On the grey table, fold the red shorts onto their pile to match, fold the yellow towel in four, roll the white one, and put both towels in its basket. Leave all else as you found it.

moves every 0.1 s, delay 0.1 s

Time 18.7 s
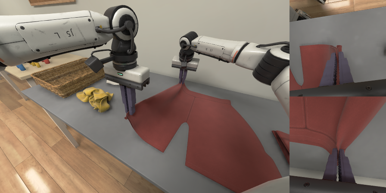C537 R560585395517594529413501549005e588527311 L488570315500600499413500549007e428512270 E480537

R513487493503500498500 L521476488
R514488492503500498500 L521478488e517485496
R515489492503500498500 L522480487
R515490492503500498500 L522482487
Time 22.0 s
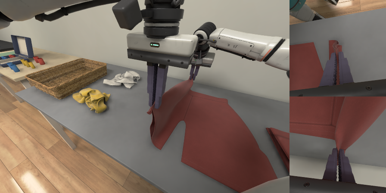C537 R570576389522590538412501548005e601525304 L506553304500600500412500548007e443502267 E480537

R486500505500498500500 L492500500500498500500 B500500484
R483500506500497500500 L491500499500497500500 B500500483
R480500507500497500500 L490500499499497500500 B500500482
R478500508501497500500 L489499499499497500500 B500500480
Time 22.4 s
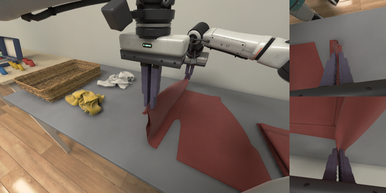C537 R563576391520590539410501544005e596524307 L502553304500600500410500545007e439502267 E480537

R477500508501496500500 L487499500500496501500 B500500479
R476500507501496500500 L487500499500496501500 B500500478
R474500507500496500500 L486500498500496500500 B500500478
R472500507500496500500 L486500498500496500500 B500500477
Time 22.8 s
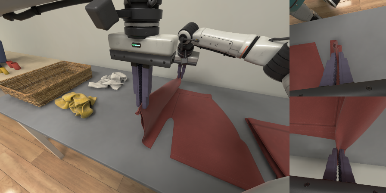C537 R552576394518590540408501539005e589524310 L497553303500600499408500539007e434502266 E480537

R471500507501496500500 L485500498500496500500 B500500477
R471500507501495500500 L485500498499495500500 B500500477
R470499506500495500500 L485499498499495500500e488496494 B500500477
R470500506500496500500e476496505 L485499497500495500500e487496494 B500500477
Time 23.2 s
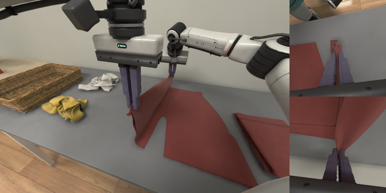C537 R538576397514590541405501531005e578523314 L489553303500600499405501532007e427501264 E480537

R470500505501496500500 L485499496500495500500e486499495 B500500478
R470499504501495500500 L485500496500496500500 B500500479
R471500504501495500500 L486500497500496501500 B500500480
R472500504501496500500 L487500497500496501500 B500500481
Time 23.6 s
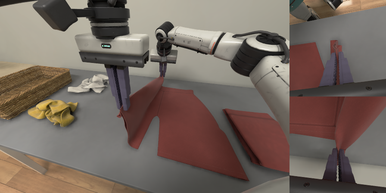C537 R526575399512590542403500526005e570522316 L484553301500600500403500526007e421501262 E480537

R474500503500496500500 L487500496499496500500 B500500482
R475500502500496500500 L487499496499496500500 B500500483
R476500501501497500500 L489500496500496500500 B500500485
R478500501501497500500 L490500497500497500500 B500500487
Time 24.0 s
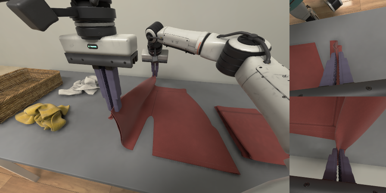C537 R514576400509590542402501520005e560522317 L478553300500600499402500520007e417501260 E480537

R480500501500497500500 L490499497500497500500 B500500489
R482500501500497500500 L491500497 B500500491
R485500501 L493500497500498500500 B500500493
R488500501501499500500 L494500497499498500500 B500500495
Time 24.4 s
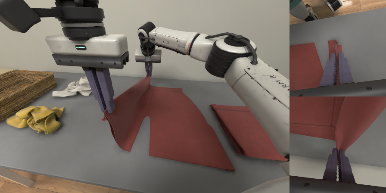C537 R506576400507590543401500515005e553523317 L474553299500600500401500516007e413501259 E480537

R491500500501498500500 L495499498
R493500500 L496499499500499500500
R494500500 L498500499
R496500500 L499500499500499501500
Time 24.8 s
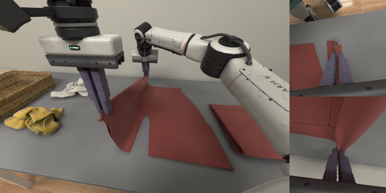C537 R501576400506590544401500513005e549523317 L472553298501600500401501514007e411502258 E480537

L499500499
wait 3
R500500500 L500500500
hold
R503499500 L504499499
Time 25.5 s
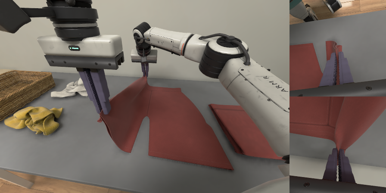C537 R501576400506590544401500513005e548523317 L472553298500600499401500513007e411501258 E480537

R506499499500500501500 L510497499
R511499499500500502500 L516496498
R514499498501499503500 L521495498
R517498498501499504500 L526495497
